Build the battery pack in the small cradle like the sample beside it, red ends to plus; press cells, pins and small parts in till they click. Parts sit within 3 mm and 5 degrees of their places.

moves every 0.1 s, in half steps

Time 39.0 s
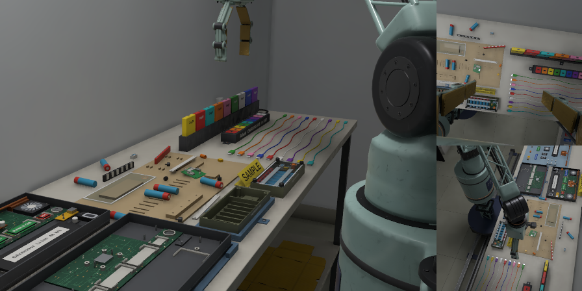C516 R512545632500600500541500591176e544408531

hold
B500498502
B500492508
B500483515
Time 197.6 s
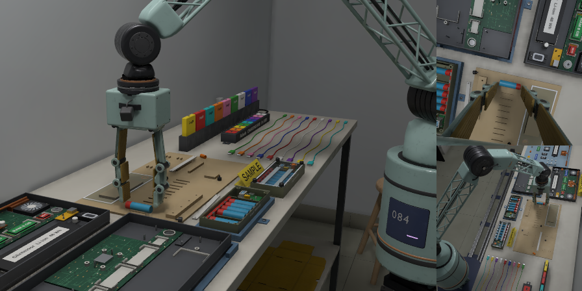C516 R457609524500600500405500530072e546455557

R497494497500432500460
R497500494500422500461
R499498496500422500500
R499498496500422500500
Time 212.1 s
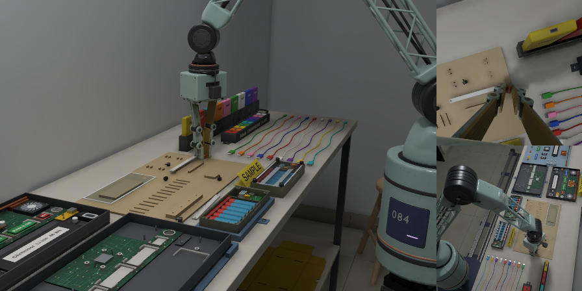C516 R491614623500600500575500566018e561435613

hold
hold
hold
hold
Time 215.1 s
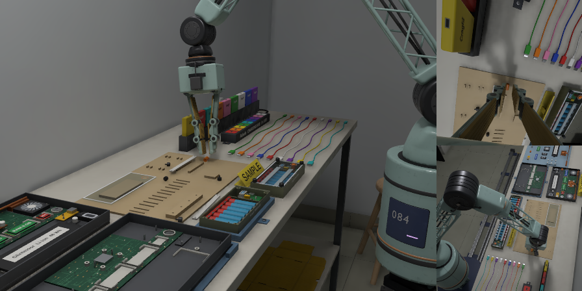C516 R494609618510596475594482471019e561436619

R500488508441502500500
R501488510439504510500
R503490509438508522500
R504490507443512531500
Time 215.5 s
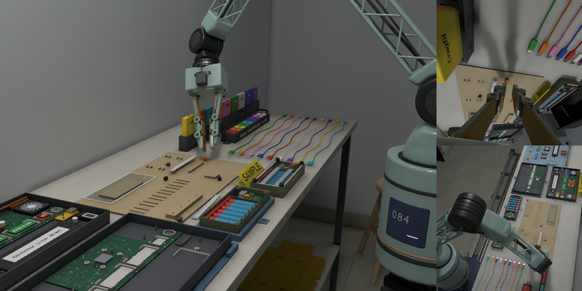C516 R494606619500578437595481476019e558444641

R504492507453514535500
R504496504464514532500
R504500504474512528500
R503504503481510521500
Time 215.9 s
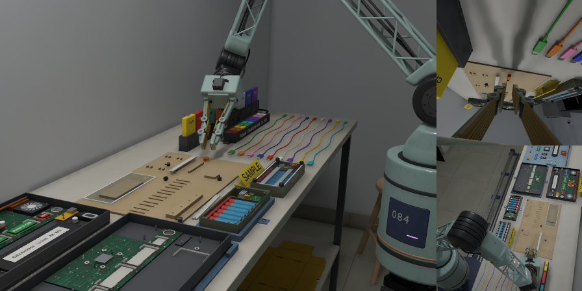C516 R495605620478559422595497470019e559450657

R503510503487506513500
R501512501493504507500
R501510499496502504500
R501508499
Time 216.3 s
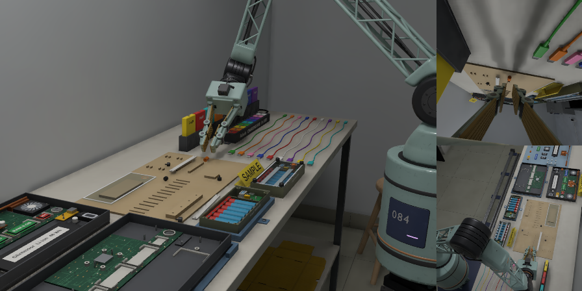C516 R496608620472553420595500467019e558454663

R499508501
R500504500
R500504500
hold
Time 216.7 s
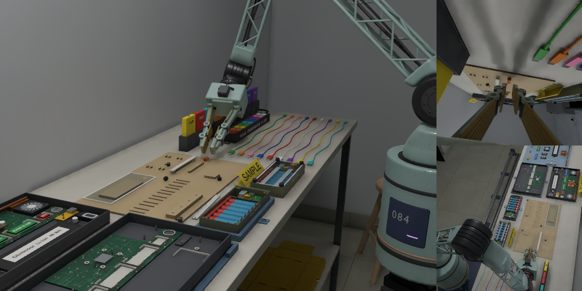C516 R496609620472553420595500468019e557455663

R500502500
hold
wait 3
R497508500
R493518501
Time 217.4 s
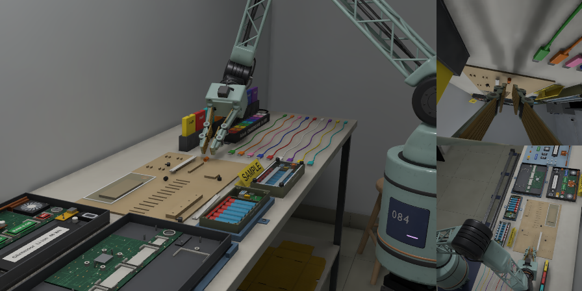C516 R495610620472553420595500468019e557456663

R494522500
R500520500
R500514500
hold
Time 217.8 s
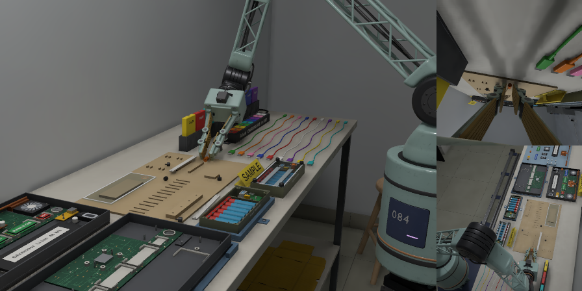C516 R495614621473553420595500468019e554459665

hold
R500500500500500500481
hold
hold
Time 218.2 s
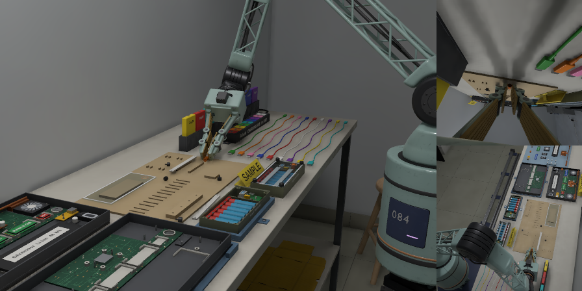C516 R495614621473553420595500468011e554459665

hold
hold
hold
R500480500
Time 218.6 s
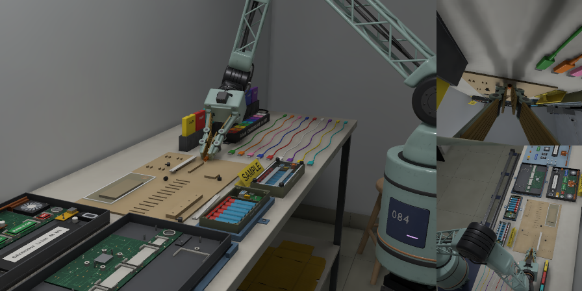C516 R495613621472553420595500468010e554459665

R500460500501498499500
R499444499509492489500
R494444497511484477500
R493464493519474465500
